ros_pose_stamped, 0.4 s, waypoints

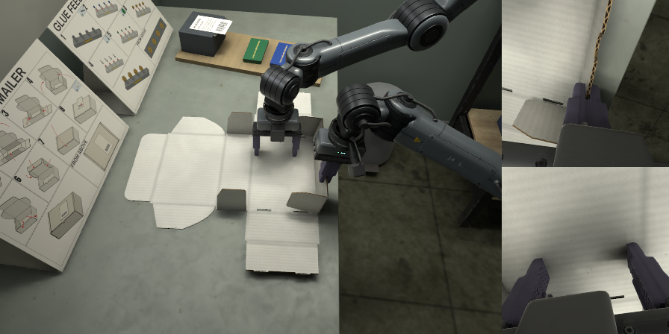R 606 -50 15, 0 0 -100, 100 -7 0, 85. L 506 76 67, 15 -1 -99, -98 9 -15, 3. Base. Camera 689 629 791, -2 -63 -78, -100 3 0
right_pose: {position: {x: 0.6059, y: -0.0500, z: 0.0149}, orientation: {x: 0.731, y: 0.683, z: 0.000, w: 0.001}}
right_gripper: {position: 0.0848}
left_pose: {position: {x: 0.5056, y: 0.0759, z: 0.0671}, orientation: {x: -0.674, y: 0.735, z: -0.056, w: 0.051}}
left_gripper: {position: 0.0026}
base: {forward: 0.0000, left: 0.0000, turn_left: 0.000}

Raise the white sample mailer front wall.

right_pose: {position: {x: 0.6025, y: -0.0509, z: 0.0090}, orientation: {x: 0.730, y: 0.684, z: 0.001, w: 0.005}}
left_pose: {position: {x: 0.5116, y: 0.0764, z: 0.0667}, orientation: {x: -0.682, y: 0.731, z: -0.001, w: 0.003}}
left_gripper: {position: 0.0001}
base: {forward: -0.0001, left: 0.0000, turn_left: 0.000}
